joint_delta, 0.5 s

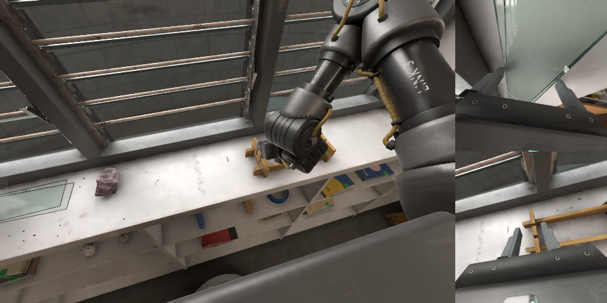R joints 112 16 -145 144 -71 -64 39, 487 -254 143, 74 1 -67, 1 -100 0, 40. L joints 87 41 -136 39 -58 4 -170, 567 708 21, -1 50 -87, -100 -2 0, 106. Torso joints 922. Base. Camera 124 -20 612, 61 -17 -78, -27 -96 0

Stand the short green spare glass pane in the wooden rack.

R499503502499500500497500 L540514499533475488495490 B500500500
